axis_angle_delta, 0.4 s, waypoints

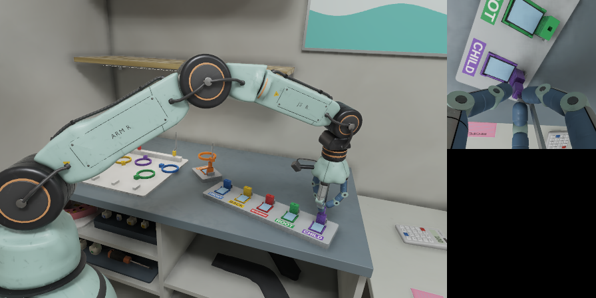R 372 -543 81, 12 -2 -99, 94 -33 12, 12, tips 0 -21 147, 10 3 143, -10 4 143. Base. Camera -365 -470 487, 89 28 -35, 31 -95 4

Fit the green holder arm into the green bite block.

position: 0.0 0.0 0.2; rotation: 0.13 -0.51 0.85 0.7; gripper: 2.5; thumb: 0.0 -0.2 0.0; index: 0.8 0.7 0.3; middle: -0.7 0.5 0.3
base: 0.0 0.0 0.0
